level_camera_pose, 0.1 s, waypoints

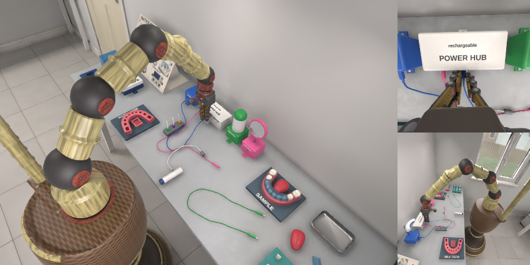R 53 1018 958, 4 100 5, 64 1 -77, 11. Base. Camera 1066, 1 77 64, 100 -2 0
R513754489504600505564501423011 B500500500

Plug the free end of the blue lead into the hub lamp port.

R513755489504600505564501423030 B501500500
